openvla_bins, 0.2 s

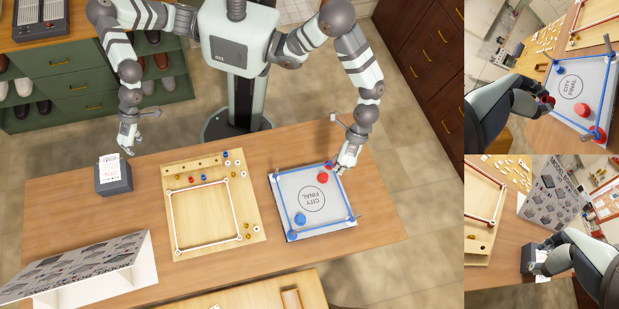R -331 -25 1045, 1 41 91, -38 85 -37, 18, tips 13 18 104, 13 61 105, 5 36 62, -8 34 56. L 348 34 1006, 1 41 91, 32 -87 38, 14, tips 13 -27 104, 19 -53 105, 6 -54 105, -9 -35 47. Base. Camera 1137, -1 -40 -92

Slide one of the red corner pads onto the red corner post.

128 128 128 128 128 128 59 128 128 128 128 128 128 128 128 128 128 128 128 140 106 141 128 133 138 0 128 128 128 128 128 128 128 128 128 128 128 128 128 128 128
